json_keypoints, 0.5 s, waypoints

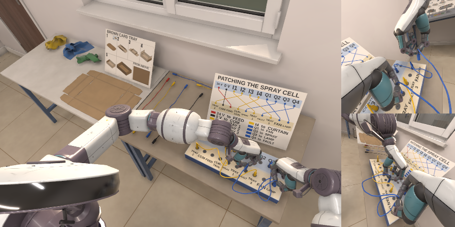R 617 -354 150, -16 13 -98, 71 70 -3, 0, tips 24 45 134, 28 65 136, 9 56 79. L 653 -227 104, -15 -12 -98, -71 70 2, 0, tips 24 -45 134, 28 -65 136, 9 -56 79. Base. Camera 165 -299 1084, 46 43 -78, 54 -83 -14
{"right": {"points": [637.1, -369.2, 267.0, 610.4, -360.7, 149.9, 624.6, -346.7, 149.4], "thumb": [24.1, 45.1, 134.3], "index": [28.0, 64.6, 136.2], "middle": [8.8, 55.8, 79.0]}, "left": {"points": [671.9, -212.1, 221.7, 646.2, -220.0, 104.3, 660.5, -234.1, 103.8], "thumb": [24.3, -45.3, 133.9], "index": [27.6, -65.4, 136.2], "middle": [8.9, -56.2, 78.5]}, "base": [0.0, 0.0, 0.000]}

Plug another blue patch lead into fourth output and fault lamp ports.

{"right": {"points": [637.3, -369.1, 266.8, 610.7, -360.7, 149.7, 625.0, -346.7, 149.1], "thumb": [24.4, 51.2, 131.5], "index": [29.0, 59.0, 133.2], "middle": [8.9, 55.0, 79.6]}, "left": {"points": [671.8, -212.1, 221.7, 646.1, -220.0, 104.3, 660.4, -234.0, 103.9], "thumb": [24.3, -51.2, 131.5], "index": [28.6, -59.5, 132.8], "middle": [8.9, -56.3, 78.6]}, "base": [-0.2, 0.0, 0.000]}
